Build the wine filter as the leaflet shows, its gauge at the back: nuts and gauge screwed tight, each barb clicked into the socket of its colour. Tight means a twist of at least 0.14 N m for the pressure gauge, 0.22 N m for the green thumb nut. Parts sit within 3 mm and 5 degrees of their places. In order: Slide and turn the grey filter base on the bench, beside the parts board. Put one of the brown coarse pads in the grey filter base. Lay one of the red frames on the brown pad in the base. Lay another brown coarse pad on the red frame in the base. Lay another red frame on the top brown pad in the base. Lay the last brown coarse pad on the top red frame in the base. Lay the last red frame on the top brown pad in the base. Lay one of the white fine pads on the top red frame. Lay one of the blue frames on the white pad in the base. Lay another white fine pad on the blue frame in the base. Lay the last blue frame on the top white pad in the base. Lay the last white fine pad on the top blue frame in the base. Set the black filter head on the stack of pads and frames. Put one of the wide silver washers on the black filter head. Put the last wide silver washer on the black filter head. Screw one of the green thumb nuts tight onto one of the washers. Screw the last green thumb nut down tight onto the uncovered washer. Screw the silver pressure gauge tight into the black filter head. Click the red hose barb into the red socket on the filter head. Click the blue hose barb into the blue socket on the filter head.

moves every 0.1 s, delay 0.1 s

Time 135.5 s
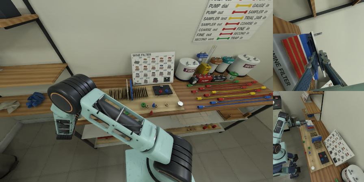C546 R400616362486498599501400498016e457543295

hold
hold
R500501497
R501501491e500500500
R502501481
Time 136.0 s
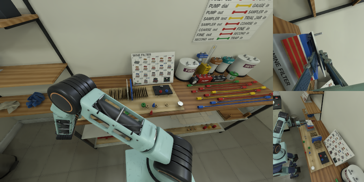C546 R400616361486498599501400498015e457543295

R505500475499501500506
R511495477497503502500
R519492484494506505500
R531488499488511510500
R540485512483516513500
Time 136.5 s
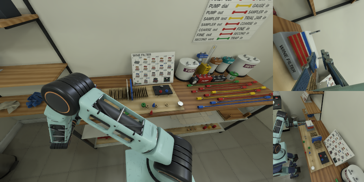C546 R407614351491505599506400506022e462535293

R546485521480519515500
R547489523479520516500
R548494524479520516500
R549496524479520517500e550470514
R549497524478520517500
